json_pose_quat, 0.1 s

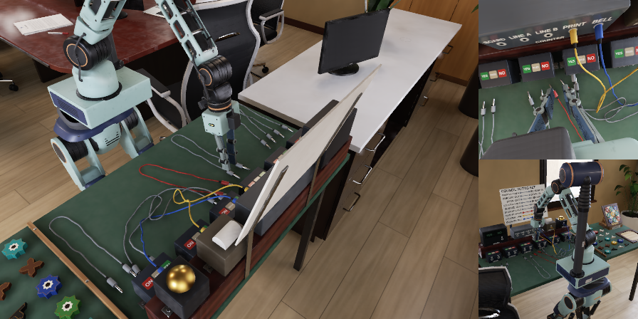R 553 59 145, 18 1 -98, 9 -100 0, 23. Base. Camera 1016 -535 833, -43 60 -67, 79 61 3
{"arm": {"position": [0.553, 0.059, 0.145], "rotation": [0.002, -0.995, -0.044, -0.089], "gripper": 0.023}, "base": [0.000, 0.000, 0.000]}

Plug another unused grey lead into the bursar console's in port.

{"arm": {"position": [0.534, 0.105, 0.128], "rotation": [0.004, -0.995, -0.057, -0.085]}}
